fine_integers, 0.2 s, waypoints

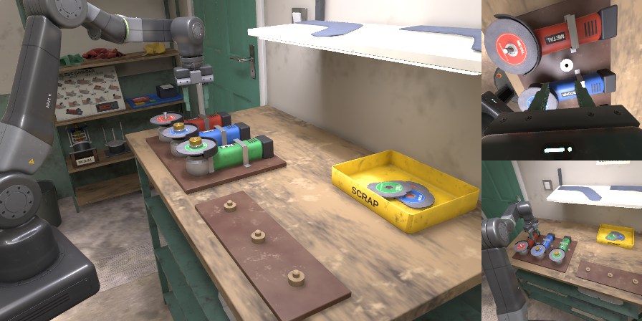R 644 49 145, -1 -1 -100, 89 -46 -1, 48. Base. Camera -54 -884 474, 62 67 -42, 71 -70 -7
64449,4856,14465,26845,16317,-183,4800,0,0,0

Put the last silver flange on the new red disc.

66368,5338,12973,25659,18163,-12,4799,-4,-7,0
